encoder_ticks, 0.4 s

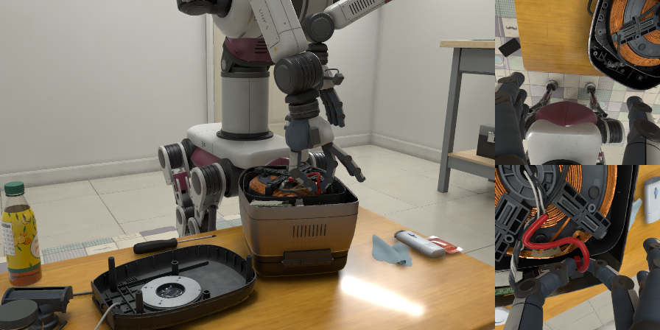R joints 145 9 13 91 -12 -18 -64, 685 -174 188, 7 20 -98, 32 92 21, 3, tips 0 -10 144, 23 86 141, 0 10 147, -23 86 141. L joints 138 4 62 119 88 61 22, 460 -26 273, 0 0 -100, 0 -100 0, 126, tips 0 76 145, 23 -74 147, 0 -74 147, -23 -74 147. Torso joints 28. Camera 1438 -738 477, -85 45 -26, 47 88 1
3703,2147,2196,3078,1915,1848,1322,3,0,-10,144,23,86,141,0,10,147,-23,86,141,3614,2098,2756,3403,3054,2738,2298,126,0,76,145,23,-74,147,0,-74,147,-23,-74,147,28

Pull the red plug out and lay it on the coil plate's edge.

3737,2134,2187,3161,1918,1900,1340,0,0,14,129,23,84,142,0,-29,119,-23,84,142,3614,2098,2757,3404,3054,2738,2299,126,0,76,145,23,-74,147,0,-74,147,-23,-74,147,28
